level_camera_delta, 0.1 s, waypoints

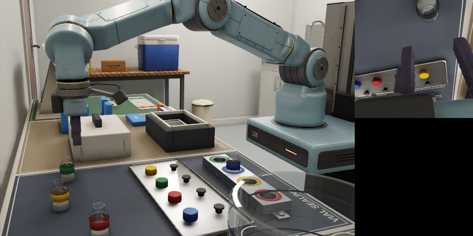R -204 209 686, 0 100 1, -34 0 94, 42. Camera 308, 0 23 97, 100 -1 0

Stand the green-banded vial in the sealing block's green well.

R495519502499500501500
